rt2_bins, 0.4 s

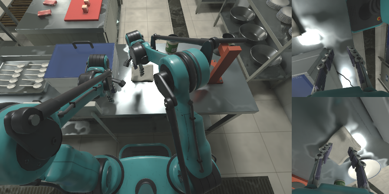R 617 26 83, 7 -4 -100, 82 57 3, 55. L 420 169 121, 0 1 -100, -100 6 0, 47. Camera 47 -1 798, 47 -1 -88, -3 -100 0

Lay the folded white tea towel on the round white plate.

0 113 116 122 146 116 43 133 128 128 128 128 128 128 153
